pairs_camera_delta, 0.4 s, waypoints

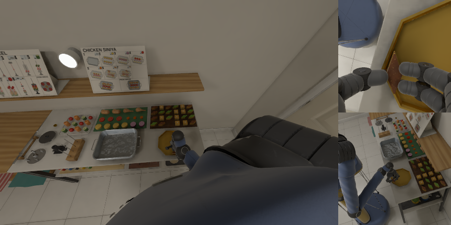R 54 314 906, 0 63 78, -32 -74 59, 15, tips 0 -21 159, 15 16 160, -15 16 160. Base. Head -29 52. Camera 950, 0 -62 -78

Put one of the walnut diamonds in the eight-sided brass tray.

position x=+0 y=+7 z=+9 rotation rx=+0.2 ry=-0.1 rz=-0.1 grip=-15 thumb thumb_x=+0 thumb_y=+5 thumb_z=-2 index index_x=+0 index_y=-4 index_z=-2 middle middle_x=+0 middle_y=-3 middle_z=-2 | base forward=+0 left=+0 turn_left=-0.1 | head pan=+0.1 tilt=+0.0
